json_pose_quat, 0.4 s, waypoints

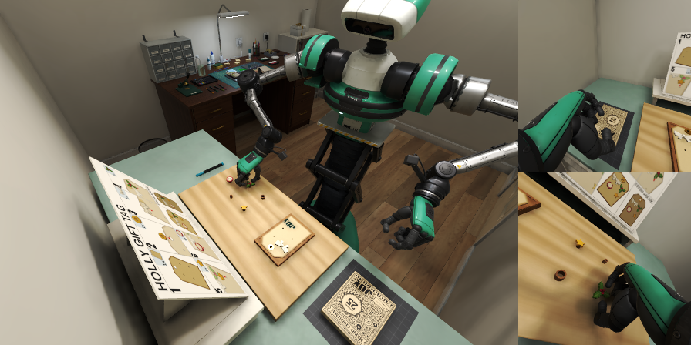R 477 -194 882, 6 -2 -100, 95 -30 6, 16, tips 17 25 106, 17 69 107, 6 44 74, -10 40 66, -21 39 59. L 490 304 1020, 50 -42 -76, -79 -57 -20, 14, tips 17 -26 106, 17 -68 108, 7 -43 74, -10 -40 66, -21 -39 60. Base. Camera 953 272 1543, -56 -48 -67, -65 76 0
{"right": {"position": [0.477, -0.194, 0.882], "rotation": [0.026, 0.807, 0.589, 0.018], "gripper": 0.016, "thumb": [0.017, 0.025, 0.106], "index": [0.017, 0.069, 0.107], "middle": [0.006, 0.044, 0.074], "ring": [-0.010, 0.040, 0.066], "little": [-0.021, 0.039, 0.059]}, "left": {"position": [0.490, 0.304, 1.020], "rotation": [0.066, 0.818, -0.456, 0.343], "gripper": 0.014, "thumb": [0.017, -0.026, 0.106], "index": [0.017, -0.068, 0.108], "middle": [0.007, -0.043, 0.074], "ring": [-0.010, -0.040, 0.066], "little": [-0.021, -0.039, 0.060]}, "base": [0.000, 0.000, 0.000]}

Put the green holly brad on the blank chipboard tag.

{"right": {"position": [0.476, -0.194, 0.882], "rotation": [0.026, 0.805, 0.593, 0.018], "gripper": 0.007, "thumb": [0.018, 0.030, 0.106], "index": [0.018, 0.060, 0.107], "middle": [0.006, 0.043, 0.075], "ring": [-0.010, 0.040, 0.065]}, "left": {"thumb": [0.017, -0.026, 0.107], "little": [-0.021, -0.038, 0.060]}}
